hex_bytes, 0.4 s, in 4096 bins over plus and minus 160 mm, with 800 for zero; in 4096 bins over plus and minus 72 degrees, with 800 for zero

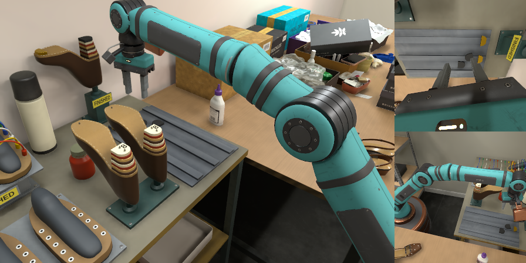R -171 450 851, 0 100 -1, -90 1 43, 48. Base. Camera 622, 2 57 82, 100 -3 0

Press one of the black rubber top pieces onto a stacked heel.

66C8DEBE48008097CD910800800800
